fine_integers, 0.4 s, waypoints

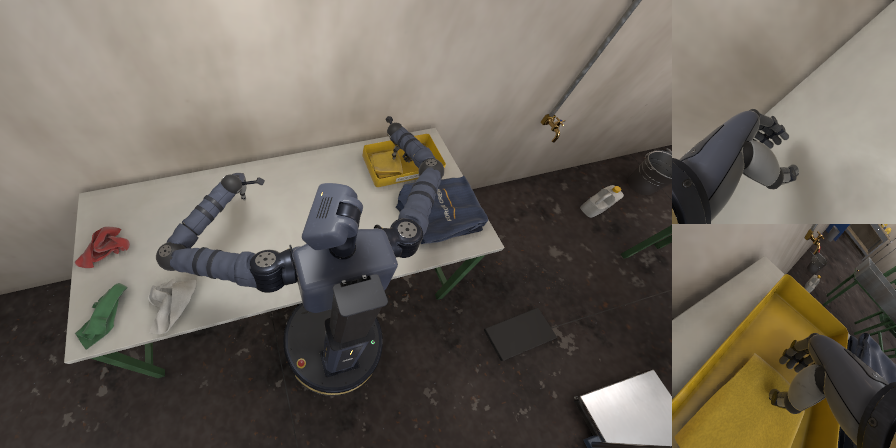R 637 -498 851, 0 16 -99, 1 -99 -16, 43, tips 15 18 124, 21 75 125, 4 75 125, -12 76 121, -27 77 109. L 536 268 954, 0 0 -100, -100 9 0, 42, tips 15 -18 124, 21 -76 125, 4 -76 125, -13 -76 122, -27 -78 110. Base. Camera -368 184 2170, 47 -18 -87, -28 -96 5
63719,-49768,85129,-29836,-167,-66,4252,1540,1788,12405,2086,7536,12524,369,7544,12495,-1248,7590,12135,-2733,7746,10921,53596,26843,95355,21221,-23138,2,4214,1480,-1850,12427,2106,-7554,12537,351,-7573,12515,-1276,-7616,12165,-2701,-7801,10962,0,0,0

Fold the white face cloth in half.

63294,-49051,93606,-30538,-3989,-9,4327,1550,1774,12406,2088,7701,12525,369,7644,12495,-1247,7691,12135,-2736,7963,10922,53569,26854,95368,21230,-23147,24,4201,1489,-1833,12428,2103,-7559,12535,355,-7578,12512,-1273,-7621,12161,-2698,-7817,10961,9,0,1
